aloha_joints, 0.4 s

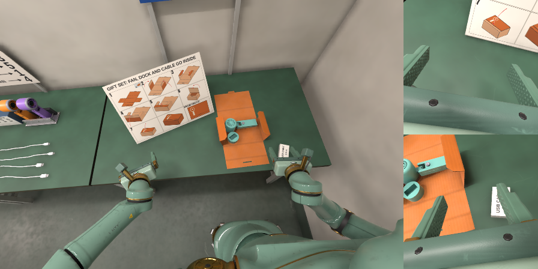R joints 25 5 -52 134 17 -132 -92, 445 -62 126, 81 -5 -58, -6 -100 1, 71. L joints 30 106 -55 131 20 -53 -59, 443 504 124, 76 31 -58, 37 -93 0, 110. Torso joints 271. Base. Camera 219 224 804, 43 3 -90, -6 -100 -6
[0.526, 1.854, -0.952, 2.292, 0.344, -0.926, -1.022, 1.00, 0.442, 0.079, -0.907, 2.337, 0.303, -2.300, -1.597, 0.64, 0.271, 0.000, 0.000, 0.000]

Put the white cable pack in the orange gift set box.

[0.525, 1.853, -0.954, 2.284, 0.339, -0.916, -1.022, 1.00, 0.445, 0.073, -0.910, 2.331, 0.300, -2.301, -1.597, 0.64, 0.271, -0.001, 0.007, -0.024]
